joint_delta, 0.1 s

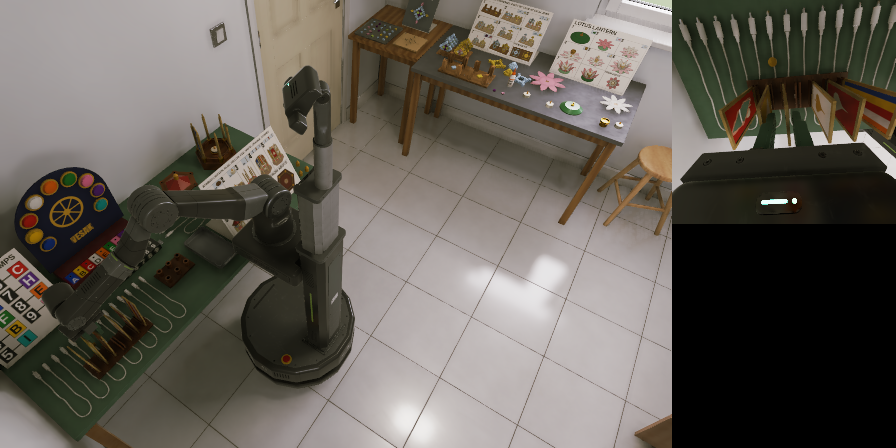R joints -77 64 49 0 67 77, 270 648 145, 0 0 -100, 0 -100 0, 23. Torso joints 506. Base. Camera -686 750 1469, 33 -53 -78, -84 -54 1

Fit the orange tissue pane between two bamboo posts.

R500500500500500500477 B500500500
